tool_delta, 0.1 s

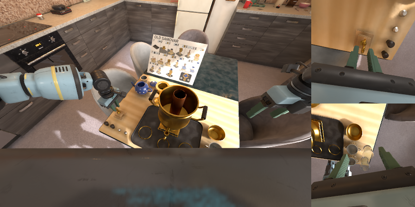R 383 323 185, 0 100 0, 100 0 0, 75. L -235 514 339, 1 100 0, -40 0 -92, 23. Base. Head 0 54. Camera 1376, 0 81 58, 100 0 0

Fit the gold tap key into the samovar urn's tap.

R500500500 L500501508500500500500 B500500500
